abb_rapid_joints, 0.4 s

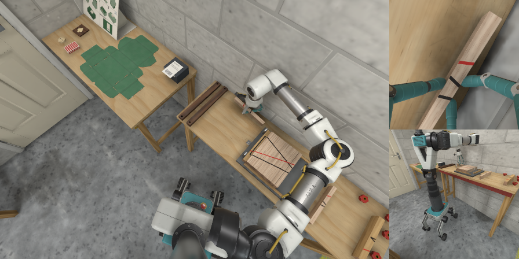R joints 96 31 -93 79 -103 85 -102, 669 -119 862, 21 -11 -97, 85 -47 24, 25, tips 0 -19 201, 18 6 199, -18 6 198. Torso joints 286. Base. Head 20 69. Camera 110 13 1785, 34 13 -93, 34 -94 0
MoveAbsJ [96.0,30.6,-93.0,79.2,-102.5,84.8,-101.5], vmax, fine, tool0;
g_MoveTo 25.3;
Set_thumb [0.0,-19.0,201.4];
Set_index [17.9,6.3,198.5];
Set_middle [-18.2,6.1,198.4];
Set_torso [285.7];
Set_base [0.0,0.0,0.0];
Set_head [19.6,68.5];

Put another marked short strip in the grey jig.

MoveAbsJ [101.8,31.1,-90.2,81.0,-98.6,91.4,-100.7], vmax, fine, tool0;
g_MoveTo 10.6;
Set_thumb [0.0,7.7,192.3];
Set_index [8.1,-13.3,191.8];
Set_middle [-7.1,-13.7,191.4];
Set_base [-0.1,-0.1,0.0];
